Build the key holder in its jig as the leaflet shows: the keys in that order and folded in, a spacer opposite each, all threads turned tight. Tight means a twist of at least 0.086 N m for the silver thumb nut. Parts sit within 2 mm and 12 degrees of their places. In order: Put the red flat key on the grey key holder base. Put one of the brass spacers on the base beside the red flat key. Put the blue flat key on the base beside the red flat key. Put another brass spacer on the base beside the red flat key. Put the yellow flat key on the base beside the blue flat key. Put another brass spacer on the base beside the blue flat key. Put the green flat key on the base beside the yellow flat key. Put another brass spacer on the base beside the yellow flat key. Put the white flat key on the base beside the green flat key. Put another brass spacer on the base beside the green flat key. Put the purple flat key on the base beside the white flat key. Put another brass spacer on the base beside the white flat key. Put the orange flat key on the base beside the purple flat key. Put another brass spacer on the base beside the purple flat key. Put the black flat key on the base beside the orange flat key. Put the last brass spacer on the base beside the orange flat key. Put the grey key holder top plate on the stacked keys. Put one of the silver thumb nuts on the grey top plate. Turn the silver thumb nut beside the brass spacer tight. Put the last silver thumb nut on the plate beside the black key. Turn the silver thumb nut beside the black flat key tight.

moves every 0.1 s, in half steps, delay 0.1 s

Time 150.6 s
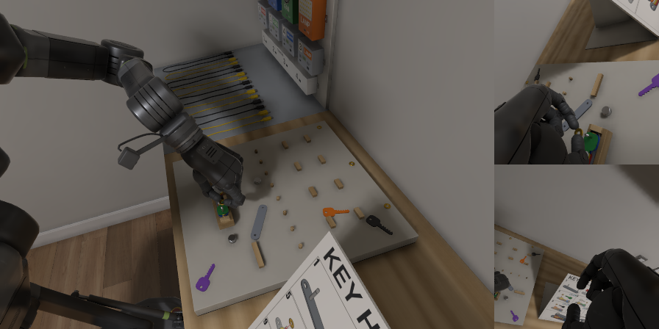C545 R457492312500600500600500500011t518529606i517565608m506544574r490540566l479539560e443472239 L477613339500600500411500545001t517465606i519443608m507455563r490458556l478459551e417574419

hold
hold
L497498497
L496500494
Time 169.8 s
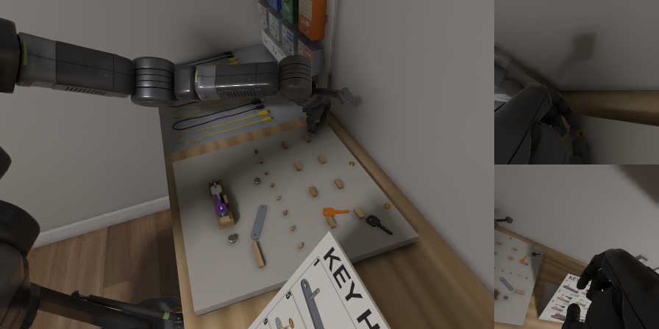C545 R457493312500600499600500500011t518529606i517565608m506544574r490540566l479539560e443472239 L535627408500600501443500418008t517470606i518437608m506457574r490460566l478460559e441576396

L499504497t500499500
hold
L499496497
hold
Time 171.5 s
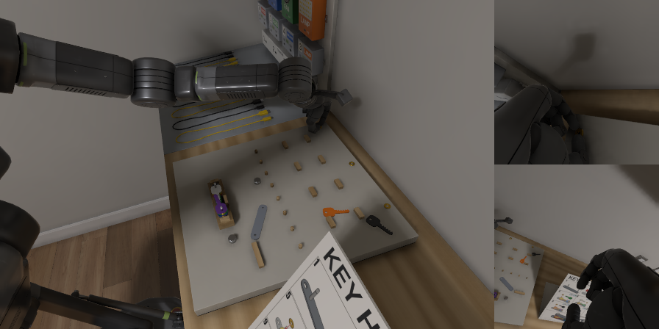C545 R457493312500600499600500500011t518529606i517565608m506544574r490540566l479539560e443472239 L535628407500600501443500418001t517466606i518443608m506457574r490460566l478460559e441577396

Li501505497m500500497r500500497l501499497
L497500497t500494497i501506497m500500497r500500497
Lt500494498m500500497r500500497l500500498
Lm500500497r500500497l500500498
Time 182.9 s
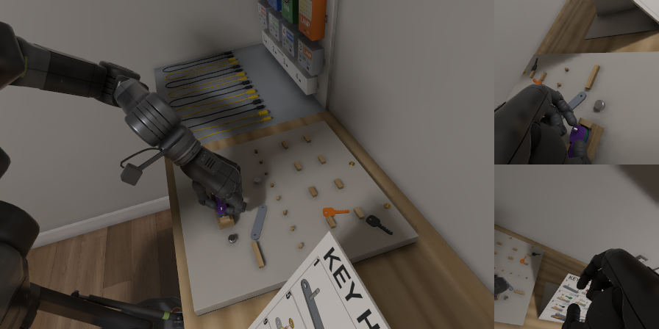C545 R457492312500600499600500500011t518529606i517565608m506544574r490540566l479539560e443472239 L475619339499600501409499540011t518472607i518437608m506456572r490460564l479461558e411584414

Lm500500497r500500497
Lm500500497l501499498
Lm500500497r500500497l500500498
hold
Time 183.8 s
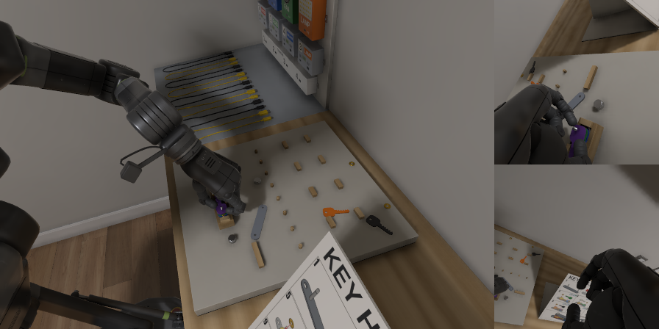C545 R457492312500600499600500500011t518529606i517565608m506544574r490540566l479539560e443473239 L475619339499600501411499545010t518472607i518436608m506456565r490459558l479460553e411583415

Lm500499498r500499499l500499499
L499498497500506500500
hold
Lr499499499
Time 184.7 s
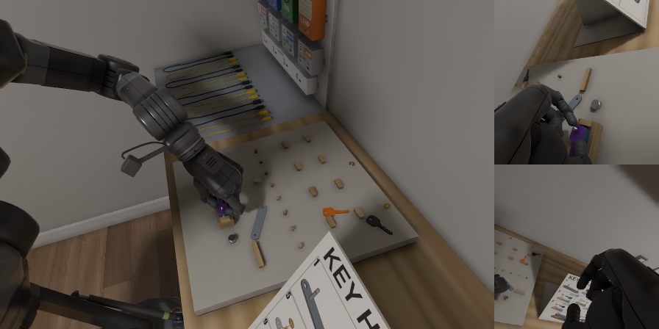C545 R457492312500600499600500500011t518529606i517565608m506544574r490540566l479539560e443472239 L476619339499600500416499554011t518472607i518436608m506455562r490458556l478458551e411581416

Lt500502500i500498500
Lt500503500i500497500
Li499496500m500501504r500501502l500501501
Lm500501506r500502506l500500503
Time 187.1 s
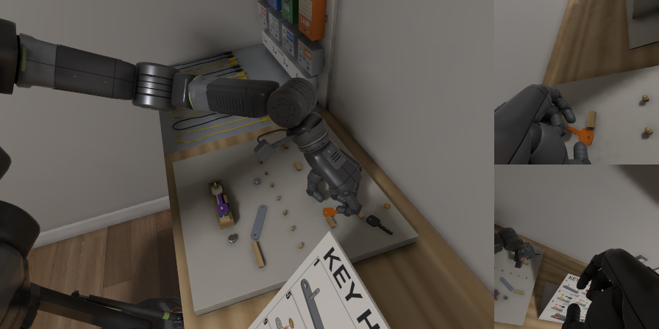C545 R457493312500600499600500500011t518529606i517565608m506544574r490540566l479539560e442472240 L528622339499600500426499568015t517475607i517432607m506457574r490460566l479461560e444577392

hold
hold
hold
hold
L496496499
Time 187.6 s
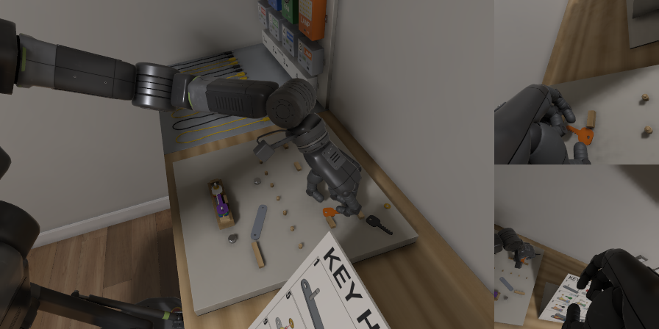C545 R457493312500600499600500500011t518529606i517565608m506544574r490540566l479539560e443472239 L528622339499600500426499568015t517475607i517432607m506457574r490460566l479461560e443577392

hold
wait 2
L499500497
L499504497501498498500
L498508499501496498500
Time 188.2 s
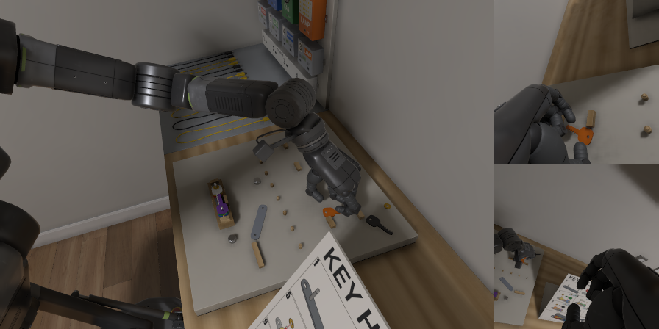C545 R457493312500600499600500500011t518529606i517565608m506544574r490540566l479539560e443472239 L528622339499600501426499567015t517475607i517432607m506457574r490460566l479461560e443577392

L496510499501496498500
L498510499500496500500
L499508497
L499510497
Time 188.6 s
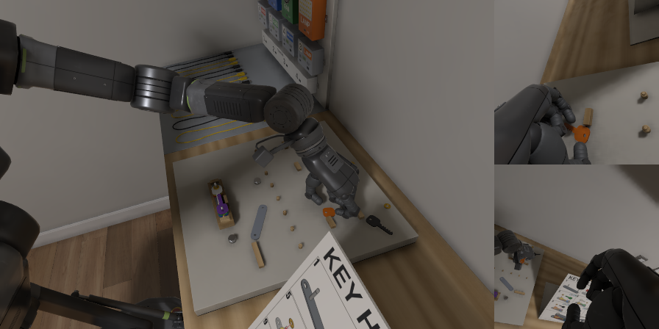C545 R457493312500600499600500500011t518529606i517565608m506544574r490540566l479539560e443472239 L528625339499600501424499565015t517475607i517432607m506457574r490460566l479461560e443578391

L499510497
L498510499
L498510499
L496508499
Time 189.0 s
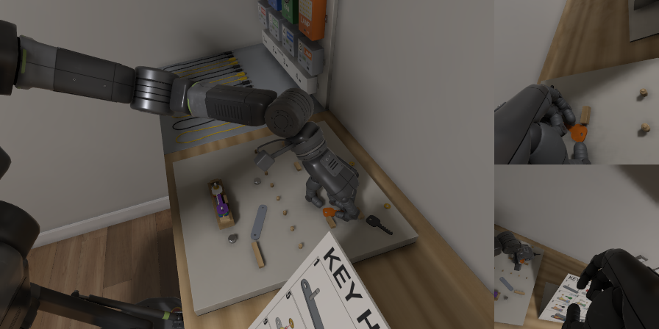C545 R457493312500600499600500500011t518529606i517565608m506544574r490540566l479539560e443472239 L528627339499600501424499565015t517475607i517432607m506457574r490460566l479461560e442579391

L497506497
L499498497
Li500500501
hold
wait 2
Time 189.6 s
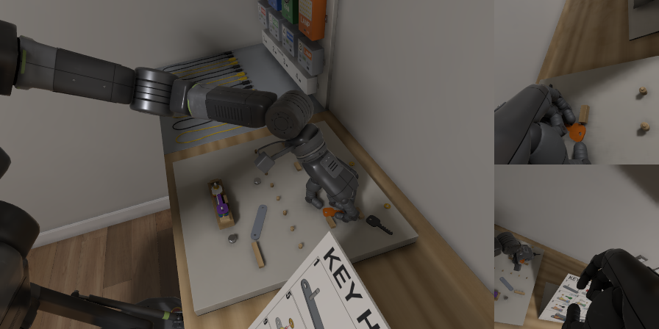C545 R457493312500600499600500500011t518529606i517565608m506544574r490540566l479539560e443472240 L528628339499600500424499565015t517475607i517432607m506457574r490460566l479461560e442579391

hold
L496498499t501499500
Lt501495500i501505501
Li500505500
Lt500496500i500505500
Lt500499500i500503500
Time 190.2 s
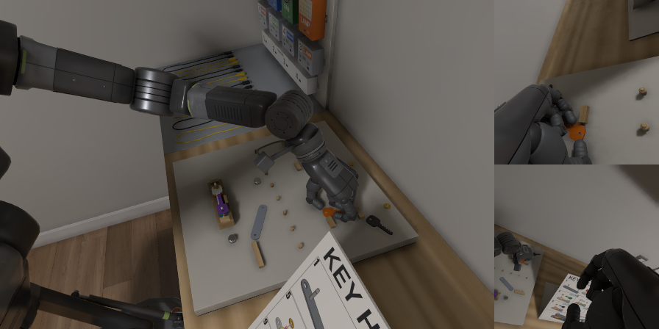C545 R457493312500600499600500500011t518529606i517565608m506544574r490540566l479539560e443472239 L528628339499600500424499565010t518471607i518436608m506457574r490460566l479461560e442579391

Lt500500499i501503499l500500499
Lt500498498i501505498m500500497r500500498l500499498
Lt500495497i501506497r500500497l501500497
L499500497m500500497l501499497
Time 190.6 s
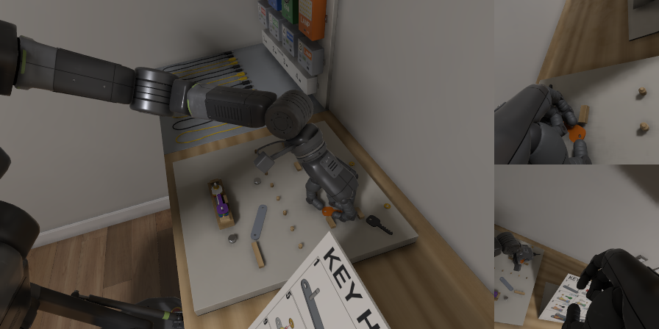C545 R457493312500600499600500500011t518529606i517565608m506544574r490540566l479539560e443472239 L528628339499600500424499565010t518472607i518437608m506457574r490460565l478461559e442579391

Lt500493497i501507497m500500497r500500497
Lm500500497r500500497l501500498
Lm500500497l500500498
Lm500500497r500500497l500500498
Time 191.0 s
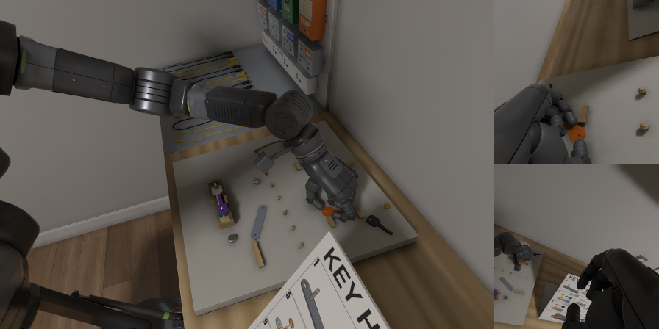C545 R457493312500600499600500500011t518529606i517565608m506544574r490540566l479539560e443472240 L528628339499600500424499565010t518471607i518436608m506457569r490460562l479460556e442579391

hold
Lm500500497r500499497l500499498
hold
hold
L499478497m500499498r500499498l500499499
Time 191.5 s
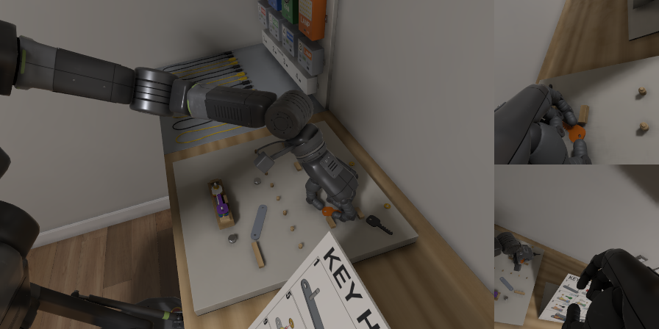C545 R457493312500600499600500500011t518529606i517565608m506544574r490540566l479539560e443472240 L528628339499600501424499565010t518471607i518437608m507457565r490459558l478459552e442579391

L496456499501502498500
L485430501499510497500
L462422506500520500500m500499499r500498499l500499499
L430438514500540500500
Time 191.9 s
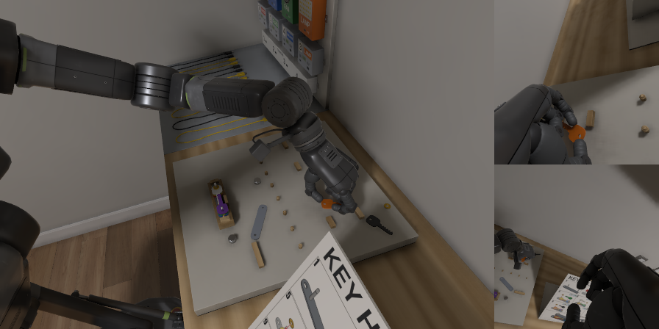C545 R458493312500600500600500500011t518529606i517565608m506544574r490540566l479539560e443472239 L526619339500600500427500568010t518471607i518436608m507456563r490458556l478458551e442577393

L400466520500560500500
L377490525499574502500
L369496524499580502500
L366498526499582502500
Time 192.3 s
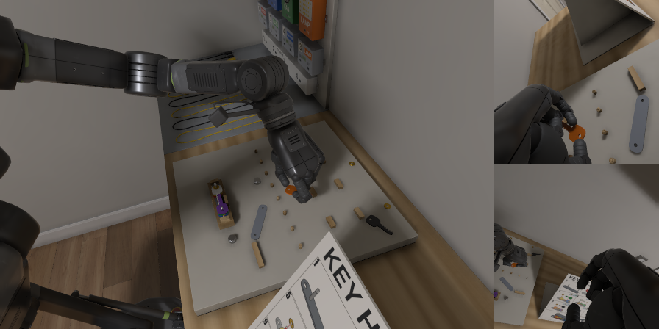C545 R457493313500600499600500500011t518529606i517565608m506544574r490540566l479539560e443472239 L504613344500600501465500594011t518471607i518436608m506455562r490457556l478458551e433575407

L366498526499582502500
L371498525499578502500
L380498522499574504500
L407498517499556504500
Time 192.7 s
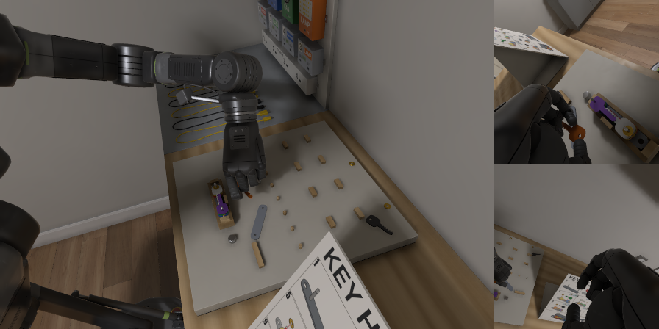C545 R457493312500600500600500500011t518529606i517565608m506544574r490540566l479539560e443473239 L482613348501600501510499599011t518471607i518436608m506455562r490457556l478458551e426573414

L437498512501538503500
L467500503501520503500
L487500500
L499500497499502502500
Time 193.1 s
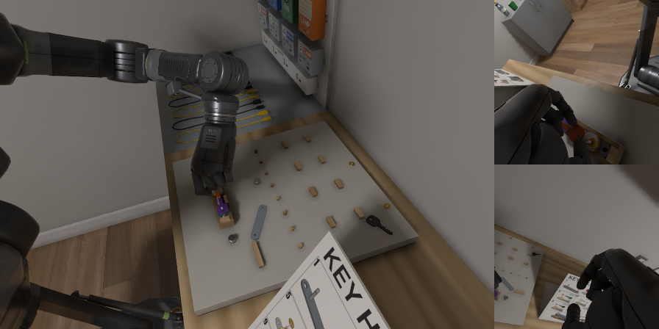C545 R457492313500600499600500500011t518529606i517565608m506544574r490540566l479539560e443473239 L471613351500600501533499594011t518471607i518436608m506455562r490457556l478458551e422572417

hold
hold
L497498501
L498500506
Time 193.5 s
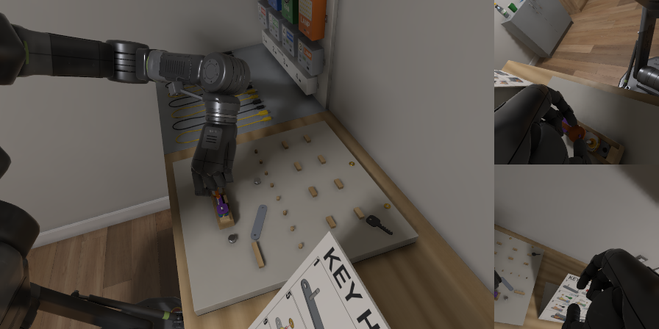C545 R457493312500600499600500500011t518529606i517565608m506544574r490540566l479539560e443473239 L471613351499600500533500594011t518471607i518436608m506455562r490457556l478458551e422572417

L497504508500502500500
L497506508
L499508504500502500500
L500508500
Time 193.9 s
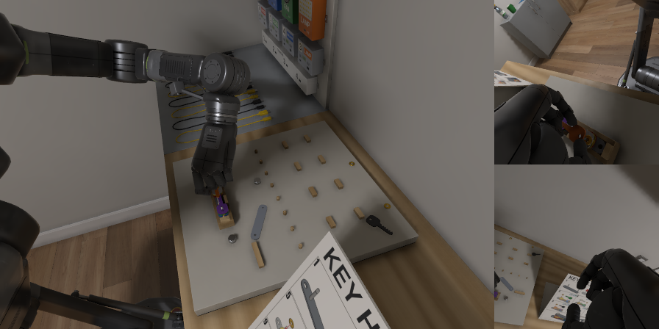C545 R457493313500600499600500500011t518529606i517565608m506544574r490540566l479539560e443473239 L471614352499600500534500594011t518471607i518436608m506455562r490457556l478458551e422572418

L499506497
hold
L499500497
L498500499497500497500
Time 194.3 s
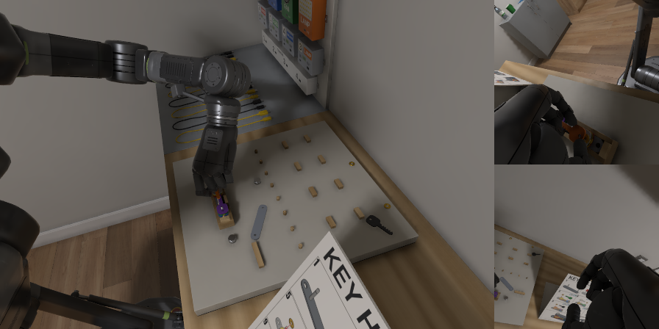C545 R457493312500600499600500500011t518529606i517565608m506544574r490540566l479539560e443473239 L471615352499600500535500594011t518471607i518436608m506455562r490457556l478458551e421573418

L498502499489500496500
L497502501481500493500
L497502501479500495500
L499502502481500493500
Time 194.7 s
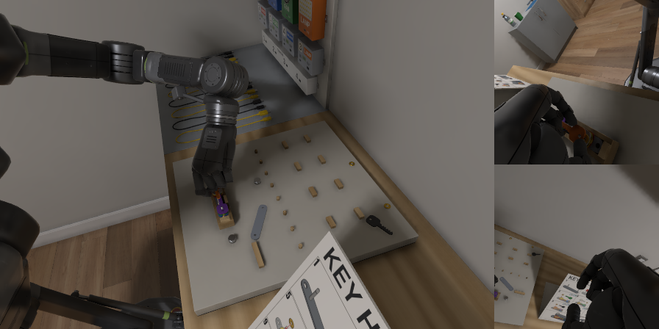C545 R457493312500600499600500500011t518529606i517565608m506544574r490540566l479539560e443473239 L471616352503599490535508593011t518471607i518436608m506455562r490457556l478458551e418573419

hold
L499502497496500499500
L499500496
L499502496504500501500
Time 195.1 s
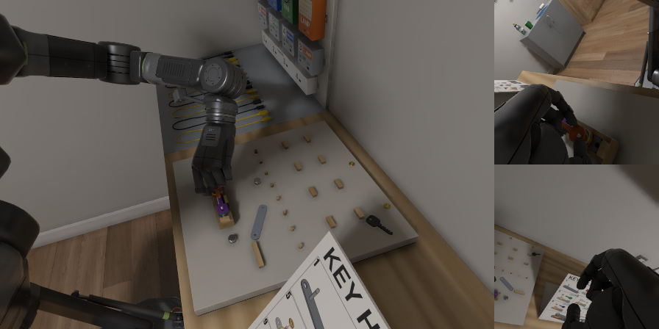C545 R457492312500600499600500500011t518529606i517565608m506544574r490540566l479539560e443473239 L471617352504599485535513593010t518471607i518436608m506455562r490457556l478458551e416574420

L499502496513500505500
L499504496521500505500
L499506496523500506500
L499504497518500504500
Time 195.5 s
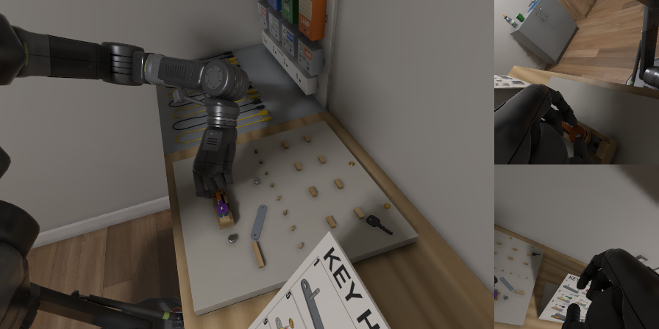C545 R457493312500600499600500500011t518529606i517565608m506544574r490540566l479539560e443473239 L471618352501600496535503594010t518471607i518436608m506455562r490457556l478458551e420574418

L499502497509500503500
hold
hold
hold
Lt500495498i501506498
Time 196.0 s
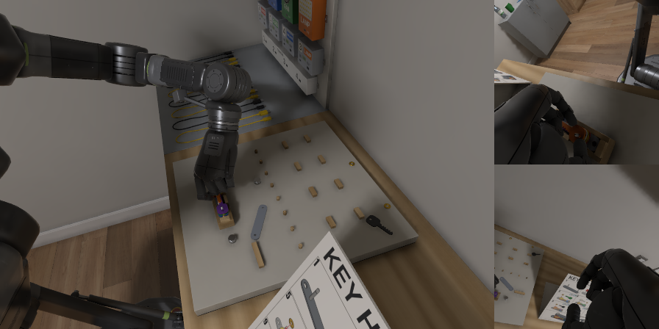C545 R457493313500600499600500500011t518529606i517565608m506544574r490540566l479539560e443472239 L471619352500600500535500594010t518471607i518436608m506455562r490457556l478458551e421574417

Lt500498499i500502499
Lt500501500i500499500
hold
Lt500503500i500498500
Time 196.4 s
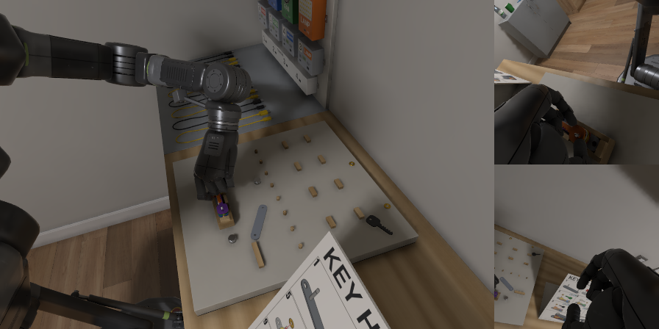C545 R457493312500600499600500500011t518529606i517565608m506544574r490540566l479539560e443473239 L471618352500600500535500594011t518472607i518436608m506455562r490457556l478458551e421574417

Lt500503500i500496500m500501504r500501502l500501501
Lm500501506r500502506l501502505
Lm500500506r500502504l501503505
L499496497t499500500m500500506r500503504l500501504
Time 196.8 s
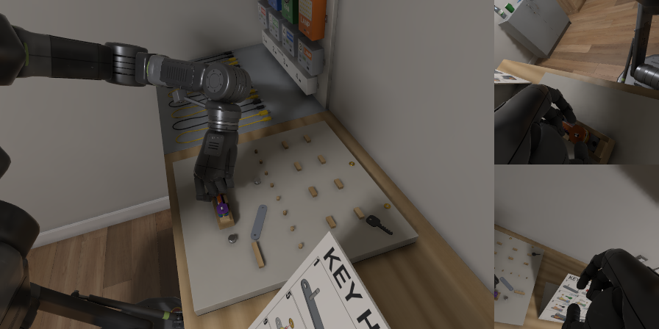C545 R457493312500600499600500500011t518529606i517565608m506544574r490540566l479539560e443473239 L471619352500600500535500594016t518475607i518432608m506456568r490459560l478460555e421574417

L499480497m500500505r500502504l500500503
L499462497m500501504
L503452499501496498500m500501503
L508452501500490500500r500500502l500500501
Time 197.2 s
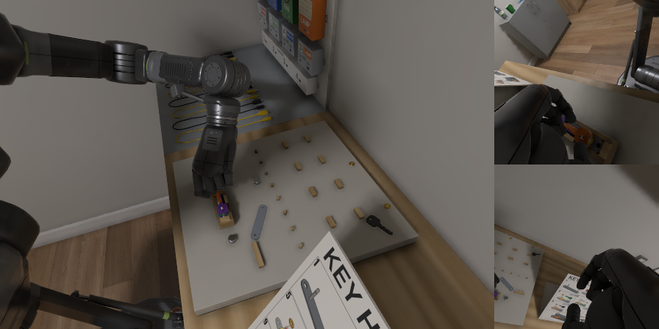C545 R457493312500600499600500500011t518529606i517565608m506544574r490540566l479539560e443473239 L471614352500600500535500594015t517475607i518432608m506456573r490461564l478460558e421573417

L528466505500470500500
L553484512500446500500r500499501e494486513
L580496519500416500500r500499501l501501501
L600498524500396500500
